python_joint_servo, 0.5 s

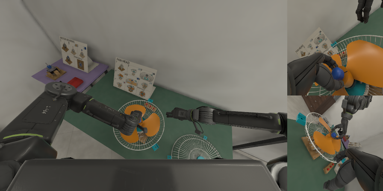R joints 76 72 -123 126 33 -14 4, 368 -192 212, 29 2 -96, 25 96 10, 64, tips 13 1 105, 19 77 106, 6 78 106, -8 34 56, -18 33 50. L joints 72 27 -122 125 13 -78 107, 359 32 187, 0 1 -100, -97 24 0, 37, tips 13 -14 105, 20 -64 105, 5 -64 105, -8 -34 55, -18 -32 50. Torso joints 869. Base. Head 0 54. Camera 126 -2 789, 58 0 -81, 0 -100 0
right.servo_j([1.335, 1.265, -2.140, 2.194, 0.583, -0.239, 0.072])
right.gripper.move(0.064)
right.move_thumb(0.013, 0.001, 0.105)
right.move_index(0.019, 0.077, 0.106)
right.move_middle(0.006, 0.078, 0.106)
right.move_ring(-0.008, 0.034, 0.056)
right.move_little(-0.018, 0.033, 0.050)
left.servo_j([1.249, 0.463, -2.129, 2.174, 0.235, -1.356, 1.875])
left.gripper.move(0.037)
left.move_thumb(0.013, -0.014, 0.105)
left.move_index(0.020, -0.064, 0.105)
left.move_middle(0.005, -0.064, 0.105)
left.move_ring(-0.008, -0.034, 0.055)
left.move_little(-0.018, -0.032, 0.050)
torso.move(0.869)
base.move(0.000, 0.000, 0.000)
head.move(0.001, 0.949)

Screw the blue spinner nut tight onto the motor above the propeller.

right.move_index(0.020, 0.077, 0.105)
right.move_middle(0.006, 0.079, 0.106)
left.servo_j([1.256, 0.470, -2.136, 2.175, 0.227, -1.329, 1.857])
left.gripper.move(0.026)
left.move_thumb(0.013, -0.020, 0.105)
left.move_index(0.020, -0.059, 0.105)
left.move_middle(0.005, -0.057, 0.105)
left.move_ring(-0.009, -0.034, 0.054)
head.move(0.004, 0.950)
